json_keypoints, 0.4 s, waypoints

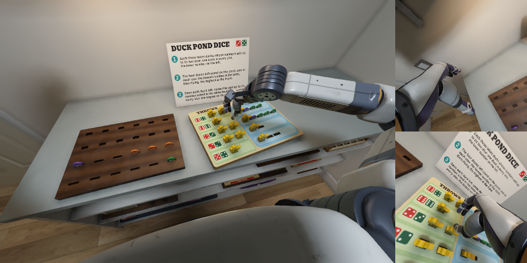R 484 -257 901, 1 0 -100, 100 9 1, 29, tips 15 24 124, 24 69 125, 6 69 125, -10 41 66, -21 38 59. L 607 381 1218, 0 0 -100, -100 0 0, 96, tips 15 12 123, 21 -106 124, 4 -106 125, -13 -107 122, -28 -104 102. Base. Head -15 51. Camera 123 -19 1286, 61 -16 -78, -25 -97 0
{"right": {"points": [483.5, -256.9, 1020.6, 459.7, -259.1, 900.4, 508.8, -254.8, 900.7], "thumb": [15.2, 24.4, 124.2], "index": [23.9, 68.6, 125.1], "middle": [6.1, 68.7, 125.0], "ring": [-10.2, 40.6, 65.6], "little": [-21.3, 38.5, 59.2]}, "left": {"points": [606.8, 380.5, 1337.8, 548.8, 380.5, 1217.8, 664.8, 380.6, 1217.8], "thumb": [15.1, 12.0, 123.1], "index": [21.1, -105.7, 124.2], "middle": [4.0, -106.2, 125.3], "ring": [-12.5, -106.9, 121.5], "little": [-28.1, -104.4, 102.2]}, "base": [0.0, 0.0, 0.000], "head": [-0.255, 0.893]}

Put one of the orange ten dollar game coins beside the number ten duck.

{"right": {"points": [467.9, -108.1, 1020.4, 443.5, -109.5, 900.4, 492.9, -106.6, 900.5], "thumb": [15.4, 24.5, 124.2], "index": [23.8, 69.1, 125.1], "middle": [5.6, 69.3, 125.1], "ring": [-10.2, 40.6, 65.4], "little": [-20.5, 38.6, 58.7]}, "left": {"points": [606.8, 380.5, 1337.8, 548.8, 380.4, 1217.8, 664.8, 380.5, 1217.8]}, "base": [0.0, 0.2, 0.000]}
